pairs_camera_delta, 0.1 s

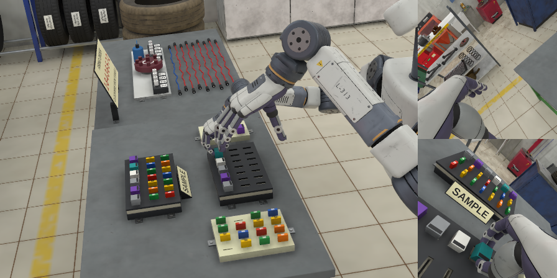R 30 36 1968, 9 86 51, -98 16 -9, 23, tips 16 27 124, 24 65 125, 7 64 126, -10 43 56, -22 42 51. L 84 -2 1129, 8 87 49, 100 -9 -2, 96, tips 15 12 123, 21 -106 124, 4 -106 125, -13 -107 122, -28 -104 102. Base. Camera 1922, -8 -87 -49

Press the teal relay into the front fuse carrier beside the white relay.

R: position x=+0 y=+2 z=+1 rotation rx=+0.1 ry=+0.0 rz=-0.2 grip=-15 thumb thumb_x=+2 thumb_y=+19 thumb_z=-6 index index_x=-1 index_y=-9 index_z=-3 middle middle_x=-1 middle_y=-11 middle_z=-4 ring ring_x=+0 ring_y=+0 ring_z=+0 little little_x=+1 little_y=+0 little_z=+1 | L: position x=+0 y=+0 z=+0 | base forward=+0 left=+0 turn_left=+0.0
